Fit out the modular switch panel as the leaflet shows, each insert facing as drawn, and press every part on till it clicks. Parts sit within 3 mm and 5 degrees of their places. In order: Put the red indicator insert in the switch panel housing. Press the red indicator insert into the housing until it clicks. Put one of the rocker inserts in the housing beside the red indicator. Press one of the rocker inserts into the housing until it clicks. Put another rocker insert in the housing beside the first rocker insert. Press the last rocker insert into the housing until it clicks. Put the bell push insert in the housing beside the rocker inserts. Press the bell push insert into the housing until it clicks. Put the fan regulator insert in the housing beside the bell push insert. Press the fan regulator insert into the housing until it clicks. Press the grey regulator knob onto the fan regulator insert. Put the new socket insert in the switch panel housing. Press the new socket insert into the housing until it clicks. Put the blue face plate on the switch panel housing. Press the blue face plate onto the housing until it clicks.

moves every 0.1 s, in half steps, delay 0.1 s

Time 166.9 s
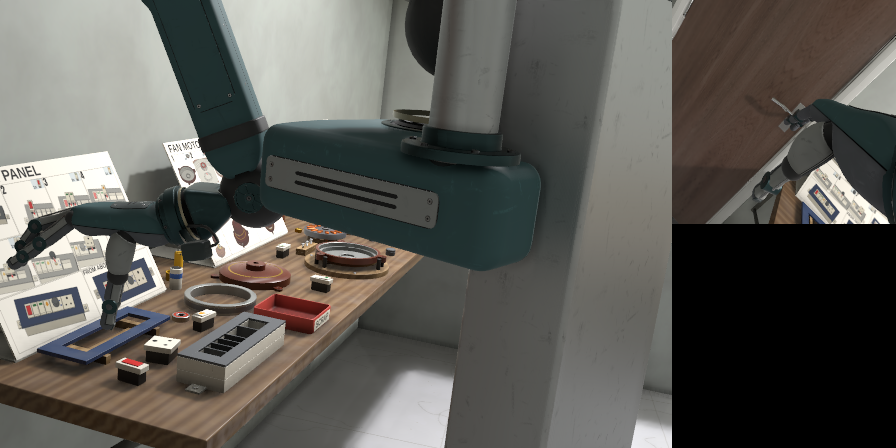C512 R433569450452588501413452511096t515488623i521606624m504606625e454453452

hold
Rm500498500
Ri498500500m500481499
Ri496500500m500456485
Ri495500500m501445462
Rm502458456
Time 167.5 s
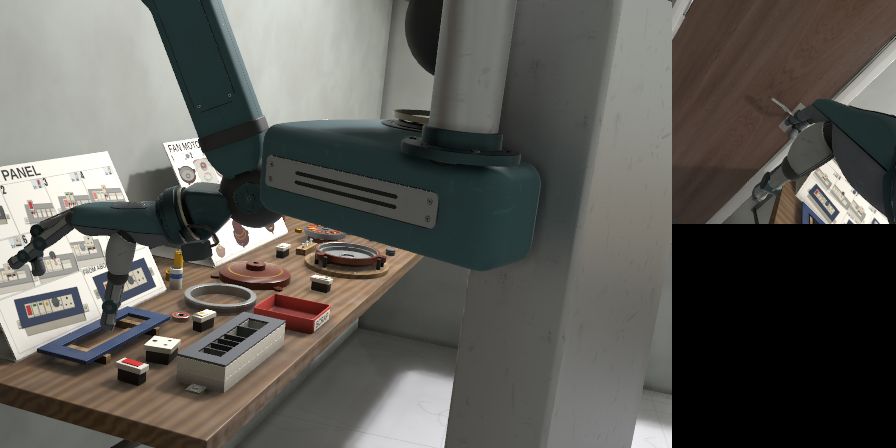C512 R433569450452588501413452511086t515488623i518605624m504573618e454453452

Ri498500500m502482468
hold
Rm501499493
Rt500501500i499499500
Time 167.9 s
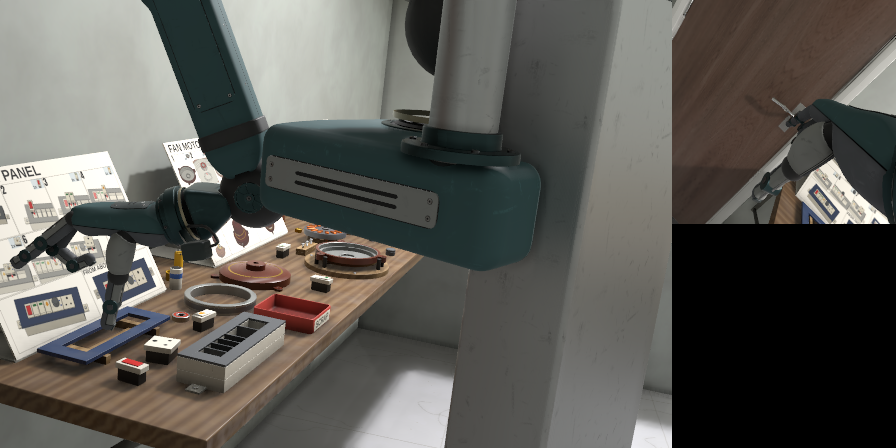C512 R433569450452588501413452511072t515488623i516605624m506544578e454453452

R500506513503502497500t500511501i499489501
R500514534504508493500t500514501
R501524558506512487500t500515501i500486501
R502532578508516481500t500513500i500487500
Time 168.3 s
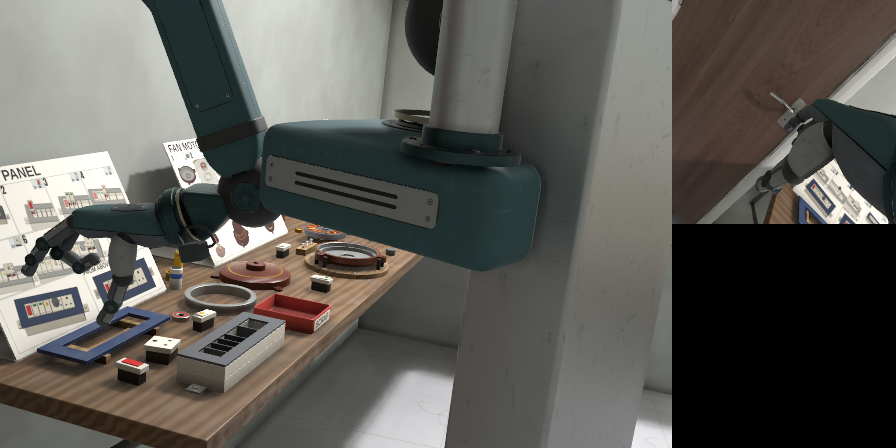C512 R433571454455589504411455513055t515499624i515595625m507543575e454453455

R502536591508518478500t500506501i501493501m500500499
R504538595508518478500t501522499i502479499m500500497
R503538596508516478500t500507500i500493500m500500499
R503538596507516477500t501523496i501478496m500500498
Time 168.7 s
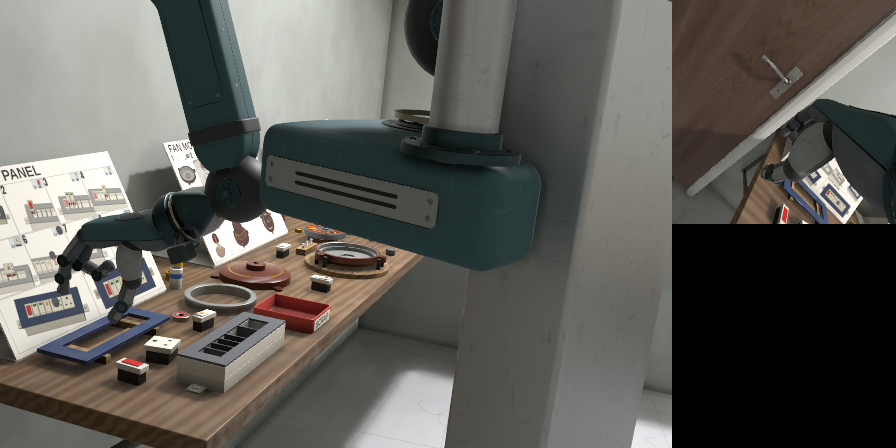C512 R434579473470594514408468522029t516516625i516577626m507543573e457452467

R501538598505516475500t499493500i499508500m500500501
R503538599502514476500
R504540598502512476500
R504540598501512477500t500494500
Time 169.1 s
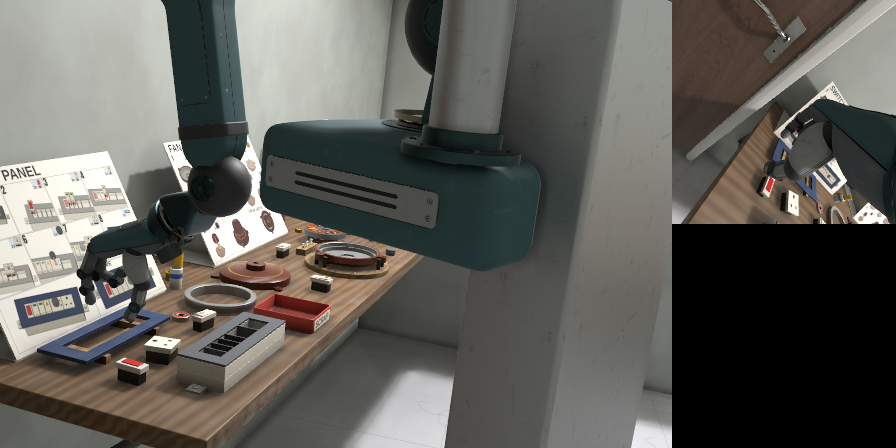C512 R435588492488598518406483531032t515515625i515580625m507543574e462453479

R504544592500510479500
R503550586498508480500
R503550568499506486500
R504546542499504492500
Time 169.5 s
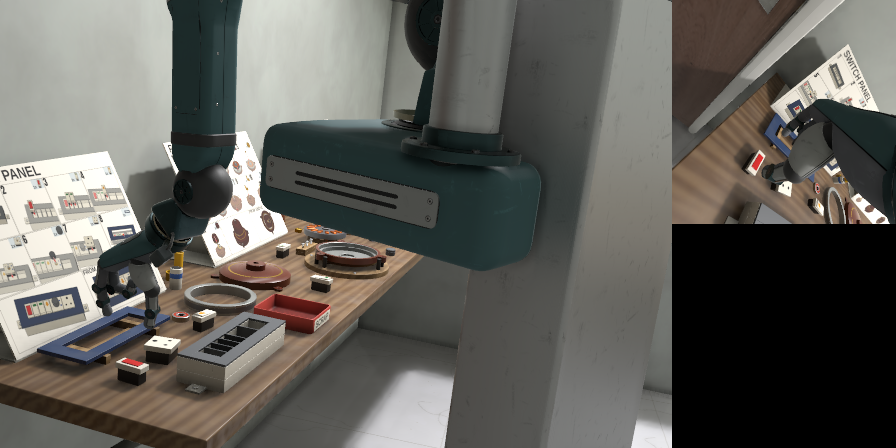C512 R436598510504598518407497537036t515511624i515582625m507543574e465457490

R503530521
R502514507
hold
hold
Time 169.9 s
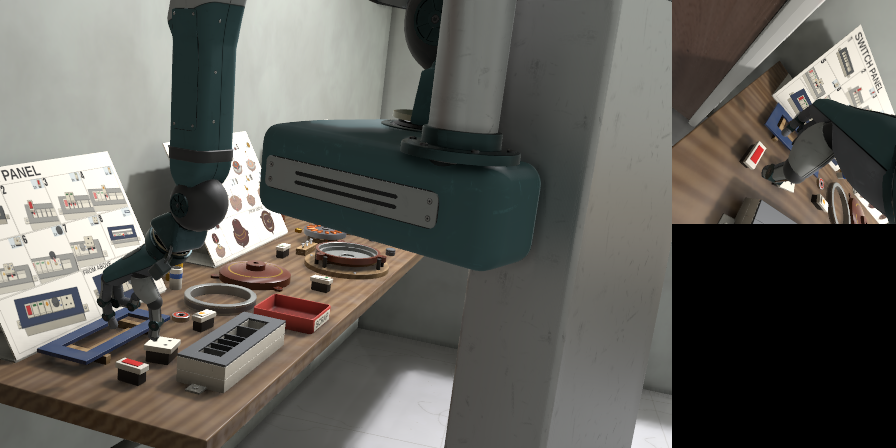C512 R436603514507598517407500538036t515511624i515582625m507543574e465463494

R500504500
R500526500498502499500
R503550500497504500500
R503552500
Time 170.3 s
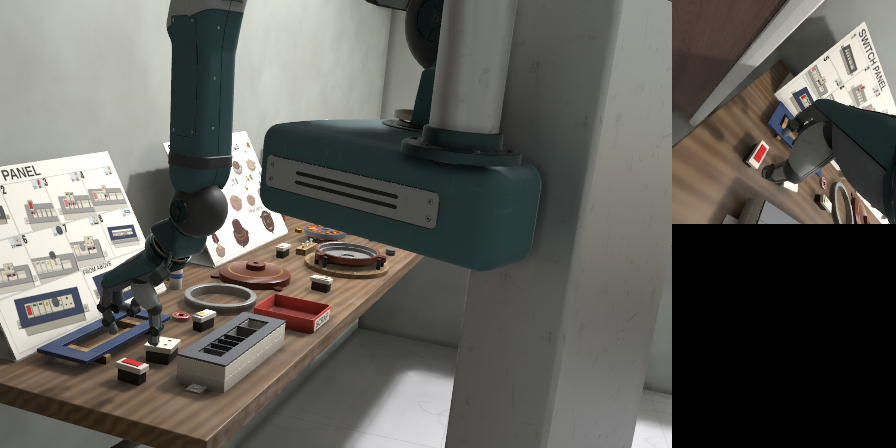C512 R436607514507598517408500539036t515511624i515582625m507543574e465465494

R500542500
R500530500500500500500
R501524498t500507500i500495500
R501514498
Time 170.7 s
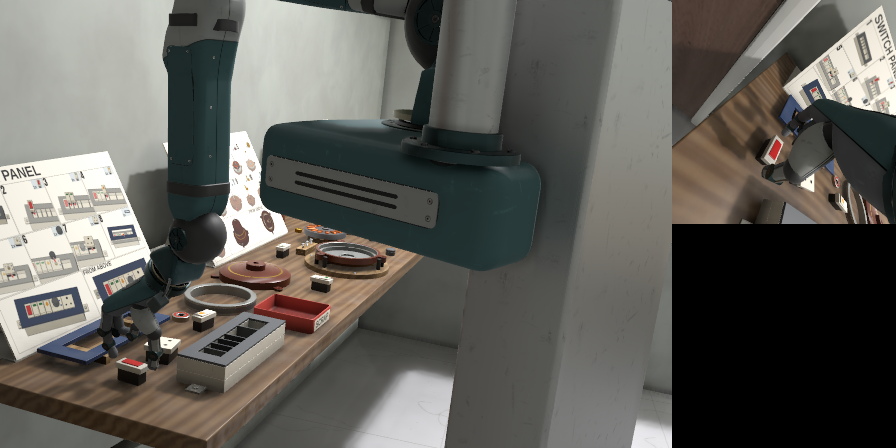C512 R437615514507598516408500539036t515511624i515582625m507543574e463474496

R500506500i500495500
Rt500504500i500495500
Rt500503500i500495500
Rt500499500i500499500
Rt500501500i500498500
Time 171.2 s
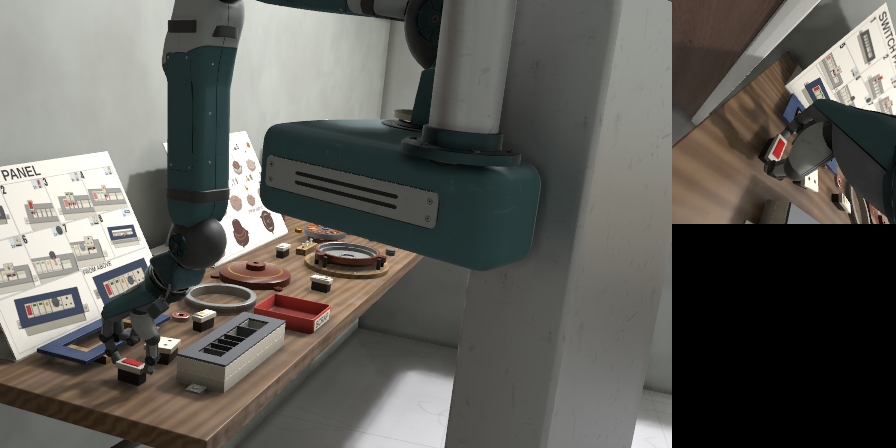C512 R437617514507598516408500539027t515518625i515575626m507543574e463476496

R501502498505492497500i500499500m500500499
R500504497512482495500t500503500i500497500m500500498
R500504494521472494500
R500504494526468493500t500503500
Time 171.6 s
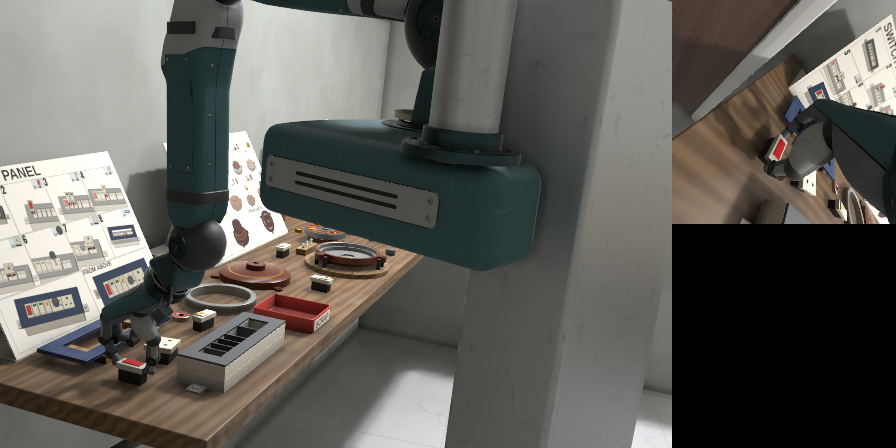C512 R437617514508597522405500532027t515518625i515575626m507543572e463476496

R502504494528466495500m500500499
R502504494528468495500
R501504496524474497500
R500504497518482500500
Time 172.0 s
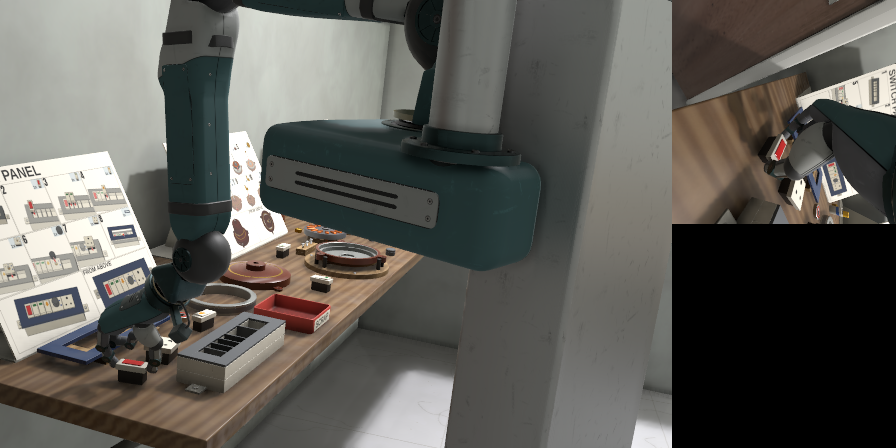C512 R437617514504591542400500509026t515518625i515575626m507543571e461479494

R500502497510490501500
R500502500
hold
hold
R500476500t501505499i501496499
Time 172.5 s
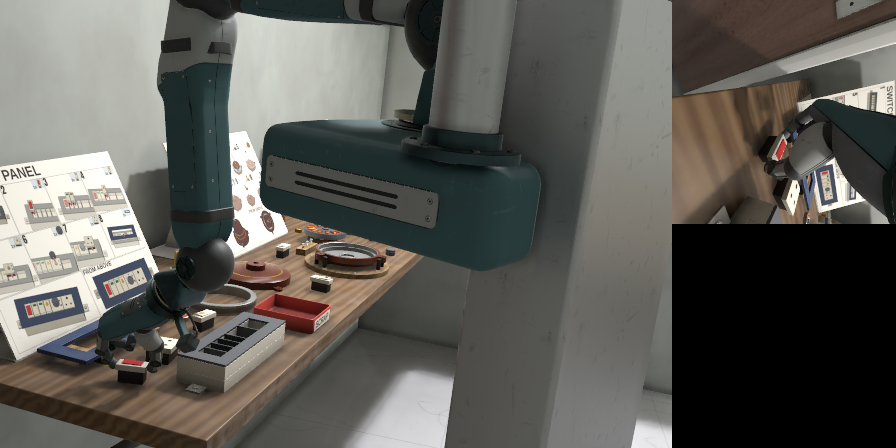C512 R437618514501588548400500502026t515518625i515575626m507543571e460481494

R504450501t501509498i501491498m500500499
R519426505498504499500t501513497i502487497m500500497
R537420513497510500500t501514498i502486498
R561434520494518500500m500500497
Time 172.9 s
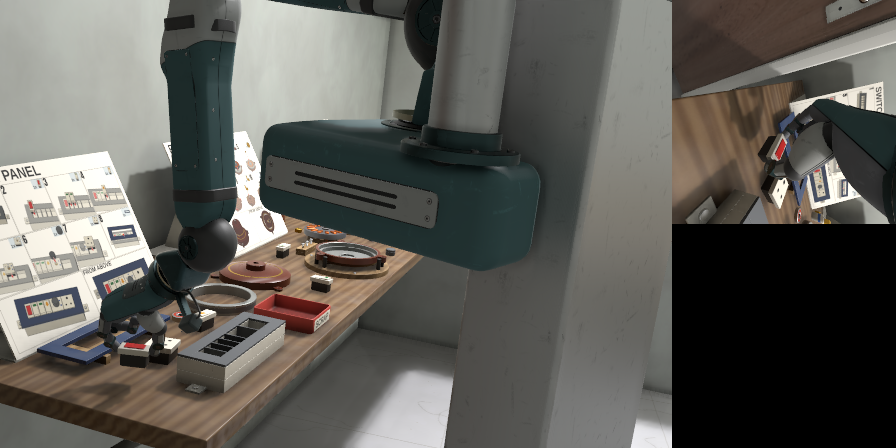C512 R438609514502588548400501503025t515519624i515574625m507544570e462472494

R582460527494524500500i501487498m500500497
R592484531494528500500m500500497
R591500532494528500500m500500497
R572514524496522499500
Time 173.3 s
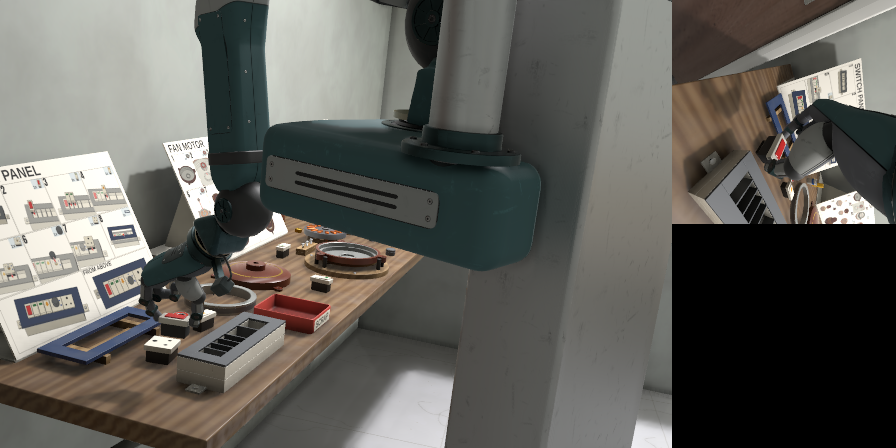C512 R453599518508590543402500519025t515519625i516574626m507544566e470462500

R547522516497514500500m500501498
R524516509498508499500
R510506506
hold
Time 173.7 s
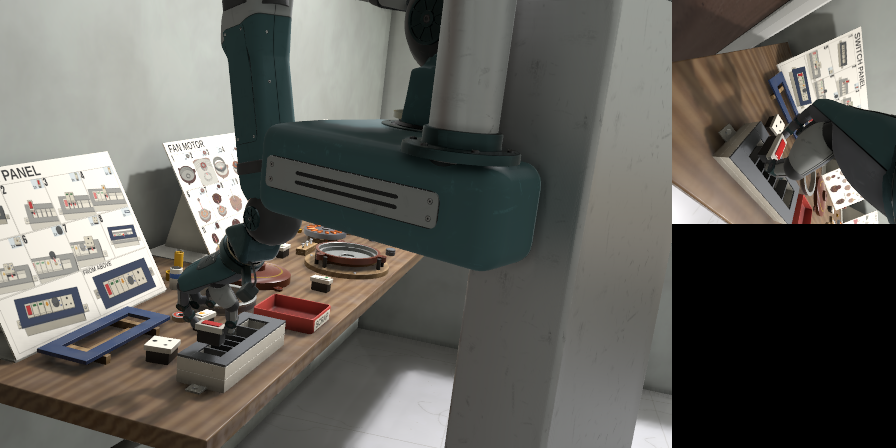C512 R464602521513591540405501530025t515519625i515574626m507544564e475466506

hold
R500506500502500501500
R500510503503502503500
R500514503
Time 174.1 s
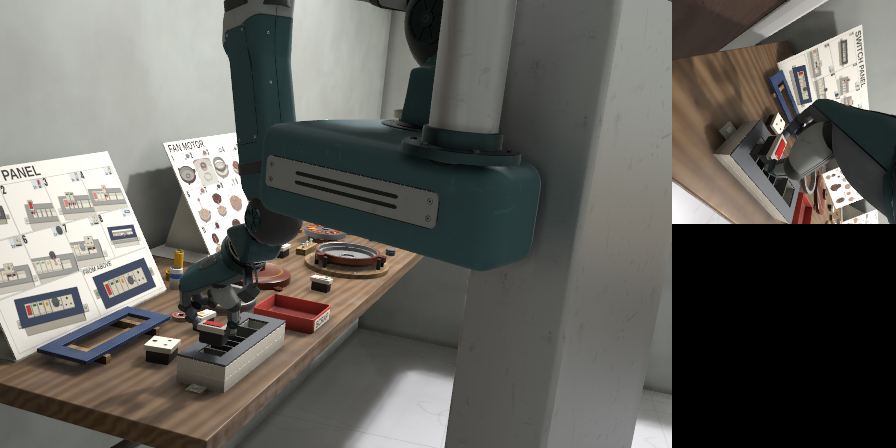C512 R464603521513591540405501530025t515519625i515574626m507545564e475466506

R499514502
R500512500500500500500
R500508500
R500506500
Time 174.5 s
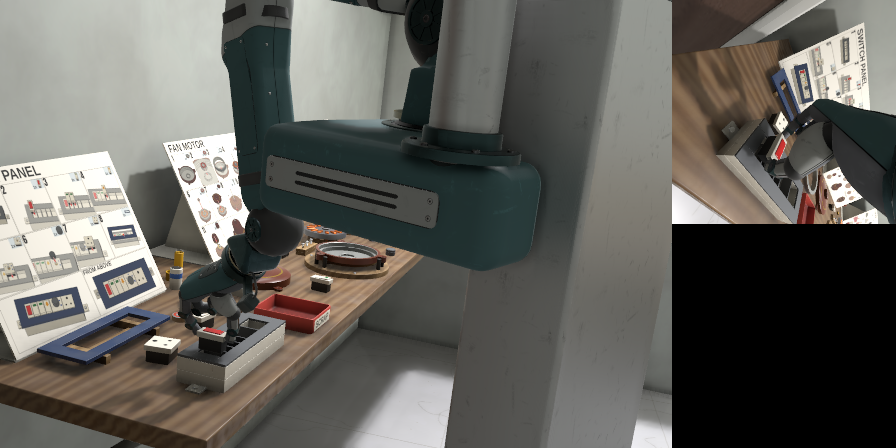C512 R464606522513591541405499531025t515519625i515574626m507545564e475470507

R500508500
R501510498
R500512497
R498512499
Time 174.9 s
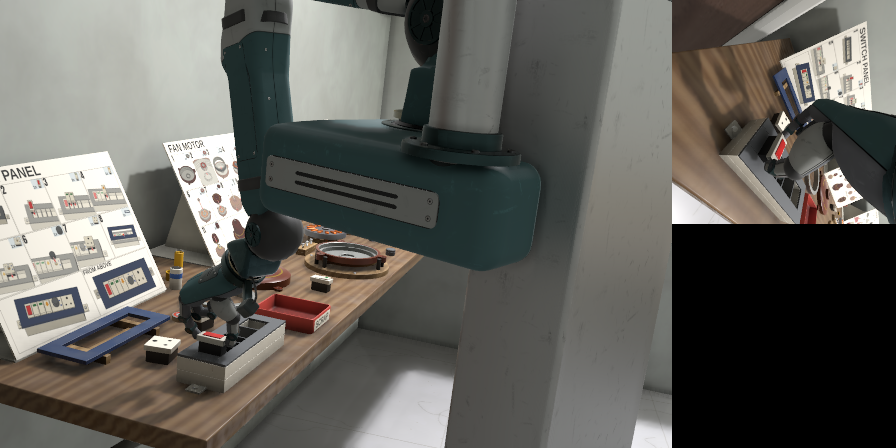C512 R464607522513591541405499531025t515519625i515574626m507545564e474472508

R500514500
R500512500
hold
R500502500
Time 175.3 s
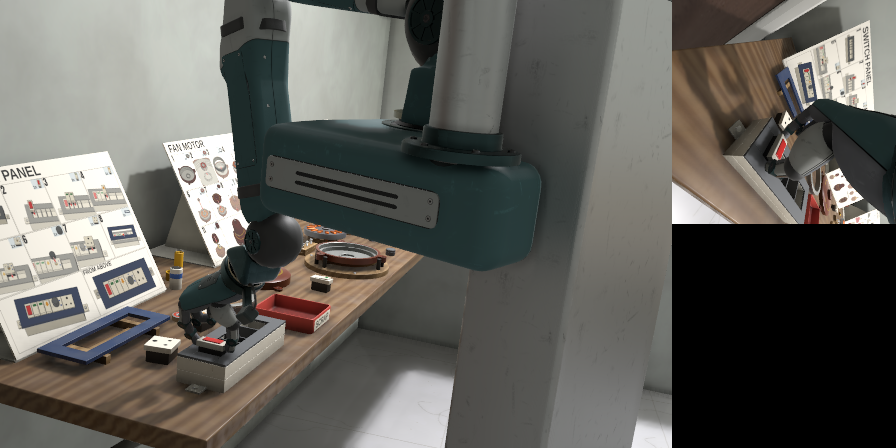C512 R464609522513591541405499531025t515519624i515574625m507545564e474474508

hold
Rt501510498i501490498m500500499
Rt500503500i500497500m500500499
Rt500499500i500501500m500500501
Rt500497500i500503500m500500501
Rt500495500i500505500
Rt500493500i500507500m500499505
Rt500495500i500505500m500500506
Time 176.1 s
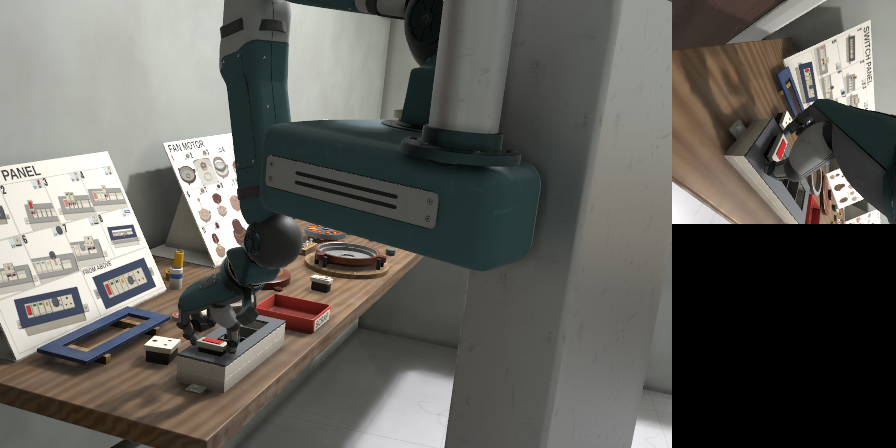C512 R464610522513591541405499531030t514516625i515577626m507545564e474474508

Rt501498500i500502500m500500506
R500496500m500500506
R500478500
R494462500500498500500
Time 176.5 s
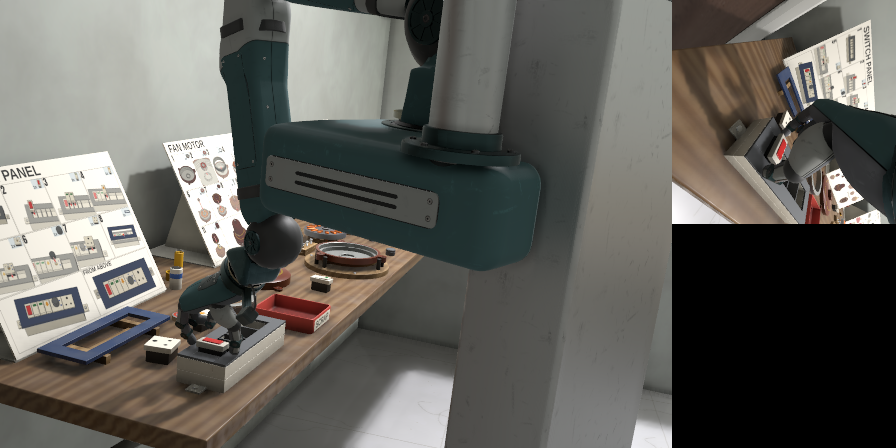C512 R464610522513591541405499531036t515512625i515582626m507544571e474474508

R469470508500494500500
R446488515498492499500
R456504512498494499500m499500501
R481508504
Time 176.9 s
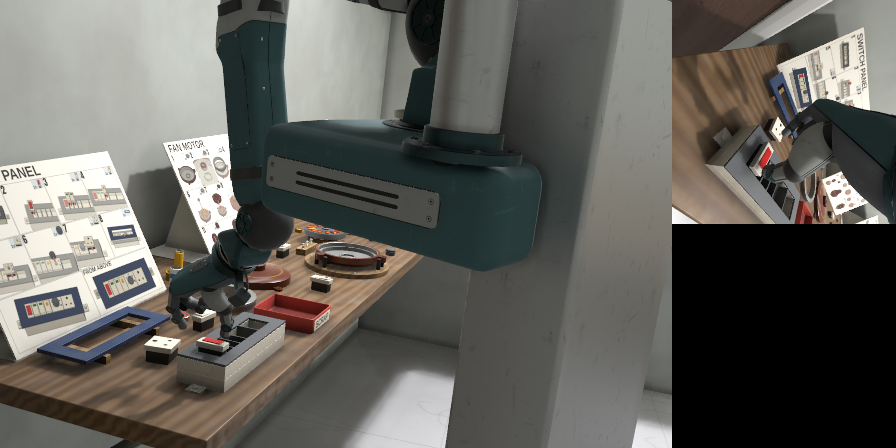C512 R459604523512591541404500528036t515512625i515582626m507544574e473468505

R496510499
R500510497
R500512497
R498514499t501501500
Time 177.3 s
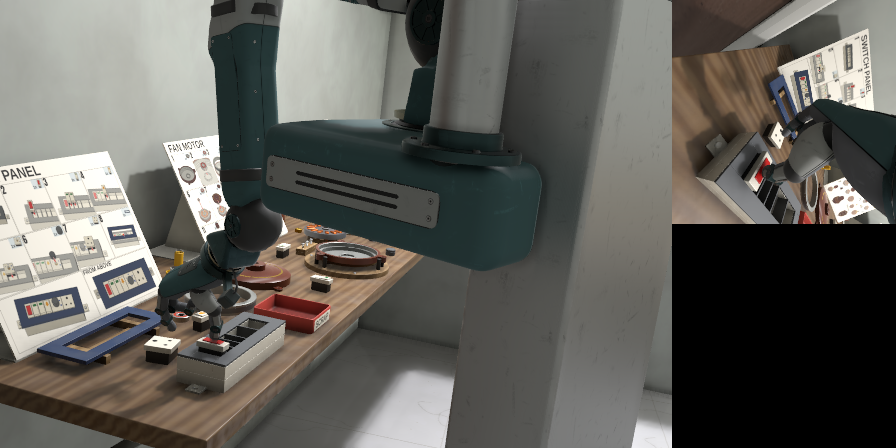C512 R456606524511591541404500527036t514511624i515582626m506544574e472469505

R497516497
R495520496502498501500
R495524496t503501501
R494526495t504501501
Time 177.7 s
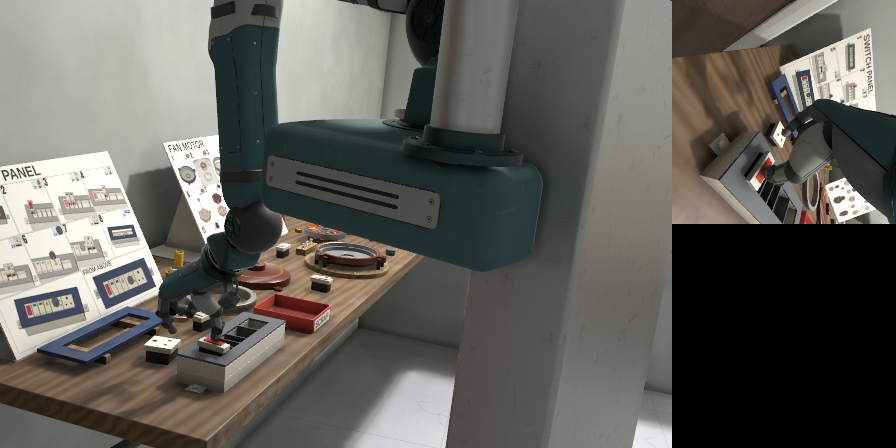C512 R457607523512591541404501526036t512512624i515582626m506544574e472469505

R491526495t506501501
Rt507500501
Rt509500501
Rt510500502
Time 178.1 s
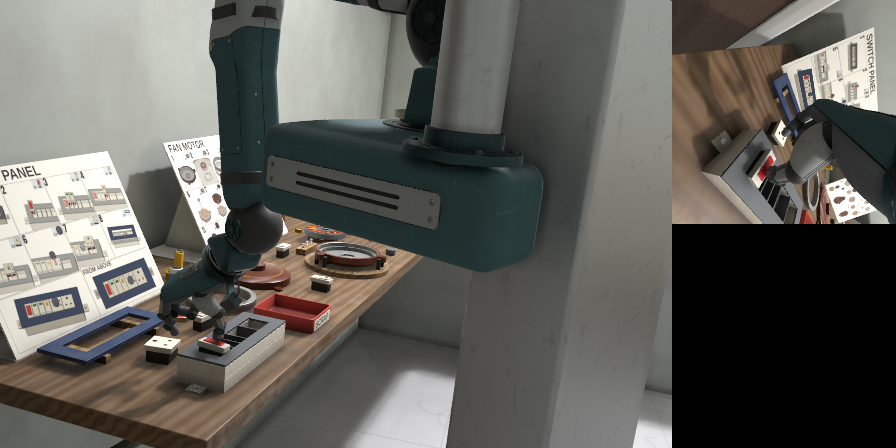C512 R457607524513590541403502526035t510513624i515582626m506544574e472470505

R488518493t511500502
R489500491t512500502
R486482491t512500501
R481480492t511499500
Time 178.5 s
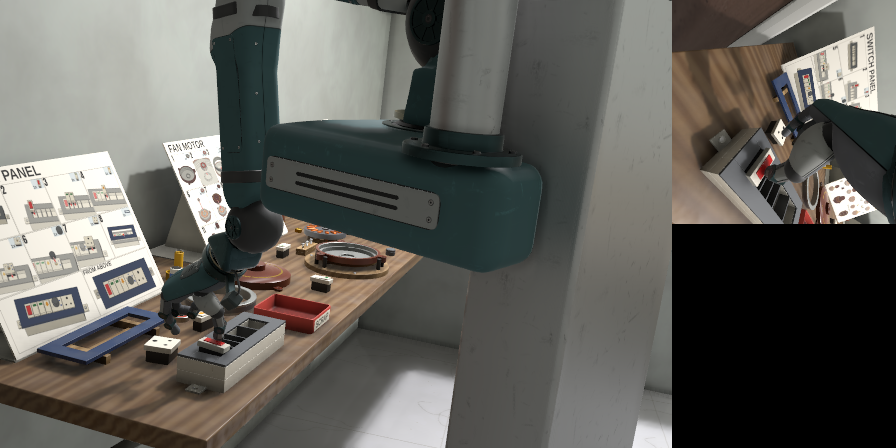C512 R457607524513590541404502526035t512513625i515582626m506544574e473469505

R480488496t504500500
R484502500500500503500t495500500
R493508502t493500500
R497510500t494500499
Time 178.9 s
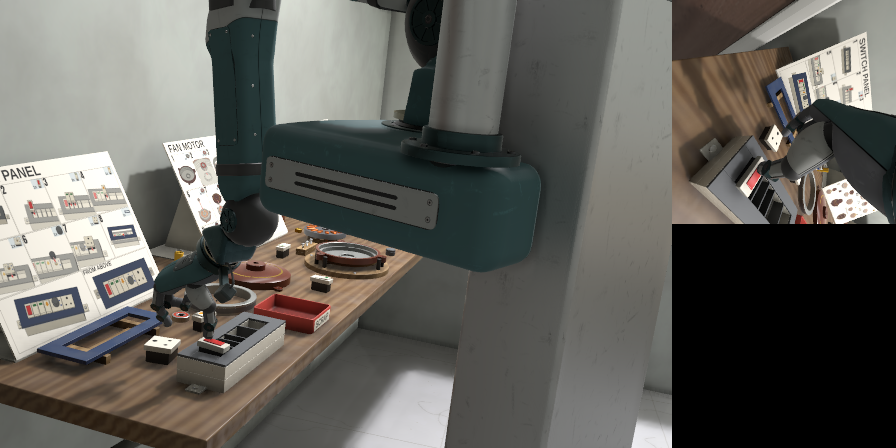C512 R454604524511591541403500526036t521512625i515582626m506544574e472467504

R500512497
R500514497
R500516497500498500500
R500520497
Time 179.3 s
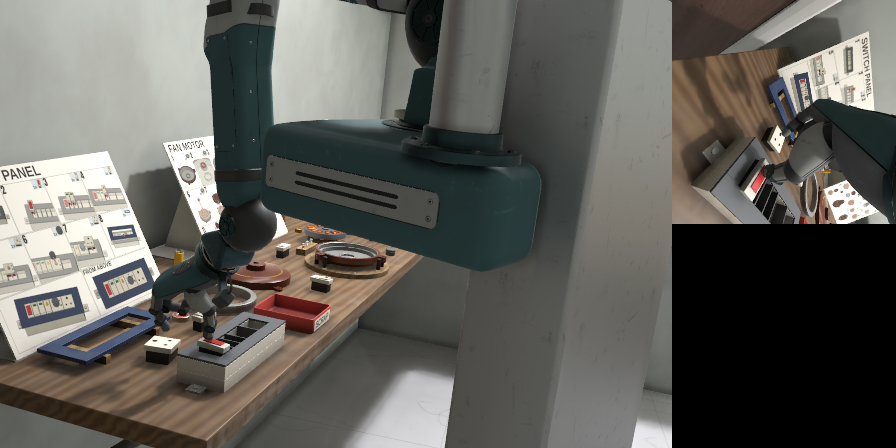C512 R454606524511591541403500526035t514513624i515582626m506544574e471469504

R498522496
R497524495t503497501
R497522495
R497520495t504497502
